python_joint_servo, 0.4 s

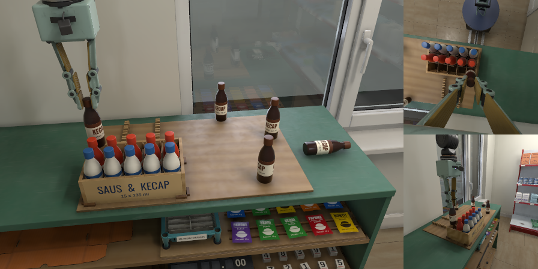R joints 3 36 113 0 31 -3, 725 -32 256, 0 0 -100, 0 100 0, 23. Torso joints 225. Base. Camera -77 -256 647, 83 -7 -55, -10 -99 -2
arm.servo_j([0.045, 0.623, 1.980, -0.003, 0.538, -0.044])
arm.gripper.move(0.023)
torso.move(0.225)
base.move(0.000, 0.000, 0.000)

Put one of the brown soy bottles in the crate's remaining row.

arm.servo_j([0.045, 0.651, 1.989, -0.004, 0.501, -0.043])
arm.gripper.move(0.000)
